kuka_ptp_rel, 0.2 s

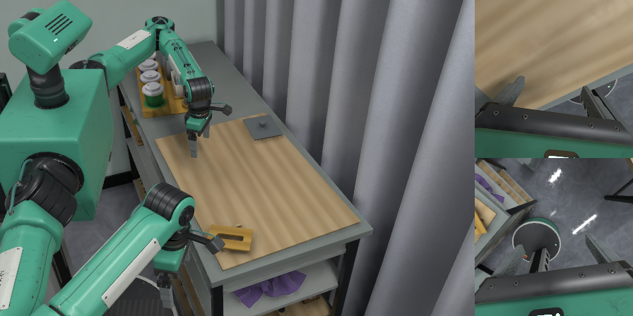R joints 122 85 -102 136 -74 102 -114, 356 -373 259, -1 0 -100, -23 -97 0, 110. L joints 88 67 -95 137 85 -87 51, 388 270 121, -1 1 -100, -34 -94 0, 101. Torso joints 626. Base. Camera 450 -998 1080, 4 78 -63, 100 -4 1

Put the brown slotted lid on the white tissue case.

L: PTP_REL {A1 -0.98, A2 -9.21, A3 0.76, A4 -2.92, A5 -0.18, A6 -0.66, A7 7.61}
